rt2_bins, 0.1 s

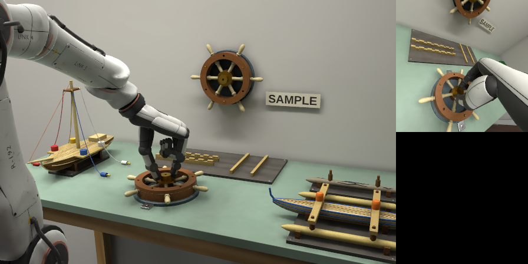R 528 -11 56, 1 1 -100, 76 -65 0, 10, tips 22 45 176, 22 88 179, 9 64 89, -14 60 80, -31 60 72. Base. Camera -350 -477 436, 89 38 -27, 38 -92 -3

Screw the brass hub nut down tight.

0 128 128 128 128 128 92 255 128 128 128 128 128 128 128 128 128 128 128 128 128 128 128 128 128 128
